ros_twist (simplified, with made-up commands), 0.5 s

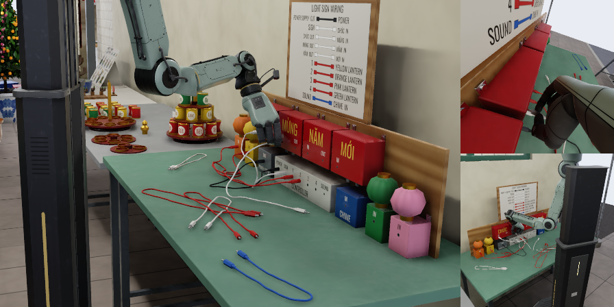R 475 261 129, 24 22 -94, 22 -96 -17, 0, tips 18 45 128, 25 66 131, 8 54 75, -14 52 67. Base. Camera 314 -1598 546, 1 97 -23, 100 -1 2

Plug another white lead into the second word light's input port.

twist: {linear: {x: 0.010, y: 0.004, z: 0.002}, angular: {x: 0.00, y: 0.00, z: 0.00}}
gripper: {position: 0.000}
thumb: {thumb_x: 0.000, thumb_y: 0.000, thumb_z: 0.000}
index: {index_x: 0.000, index_y: 0.000, index_z: 0.000}
middle: {middle_x: 0.000, middle_y: 0.000, middle_z: 0.000}
ring: {ring_x: 0.000, ring_y: 0.000, ring_z: 0.000}
cmd_vel: {linear: {x: 0.000, y: 0.000}, angular: {z: -0.002}}
